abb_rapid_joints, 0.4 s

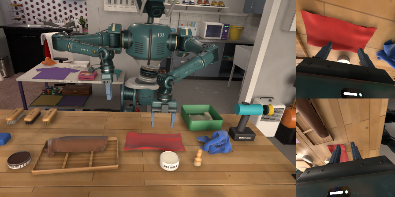R joints 90 57 -93 121 79 -78 -25, 429 -200 172, 21 8 -97, -98 0 -21, 31. L joints 91 14 -109 72 91 -70 59, 550 59 97, 10 0 -99, -1 100 0, 80. Torso joints 497. Base. Camera 1352 -60 604, -90 5 -43, 3 100 6
T_ROB_R: MoveAbsJ [89.8,56.9,-93.3,120.9,79.1,-77.6,-25.2], vmax, fine, tool0;
T_ROB_R: g_MoveTo 31.1;
T_ROB_L: MoveAbsJ [90.8,14.3,-108.5,72.1,91.3,-70.0,59.1], vmax, fine, tool0;
T_ROB_L: g_MoveTo 80.0;
Set_torso [497.0];
Set_base [0.0,0.0,0.0];

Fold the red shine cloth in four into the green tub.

T_ROB_L: MoveAbsJ [85.3,4.7,-106.8,51.9,92.3,-70.0,49.7], vmax, fine, tool0;
T_ROB_L: g_MoveTo 85.7;
Set_base [0.0,-0.2,0.0];
